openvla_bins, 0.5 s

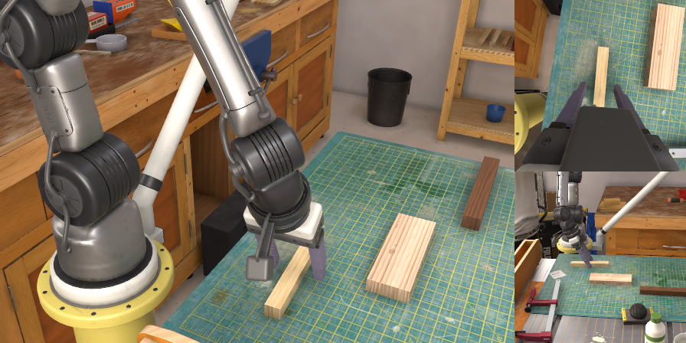R 50 121 731, 17 58 80, 92 20 -34, 53. Camera 497, 0 -86 -50

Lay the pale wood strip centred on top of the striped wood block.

128 129 129 128 128 128 41
